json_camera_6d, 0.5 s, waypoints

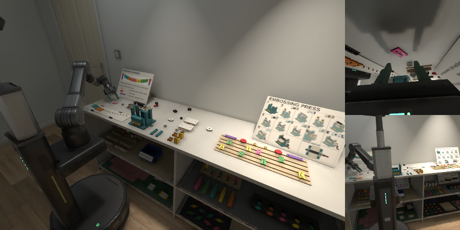R -557 -154 1512, 50 87 -5, 68 -35 65, 58. Base. Camera 654, 1 -87 -49
{"arm": {"position": [-0.557, -0.154, 1.512], "rotation": [-0.542, 0.357, 0.761, 0.678, -0.350, 0.647], "gripper": 0.058}, "base": [0.000, 0.000, 0.000]}

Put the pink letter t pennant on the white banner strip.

{"arm": {"position": [-0.557, -0.158, 1.511], "rotation": [-0.318, -0.059, 0.946, 0.939, -0.159, 0.305], "gripper": 0.058}, "base": [0.000, 0.000, 0.000]}
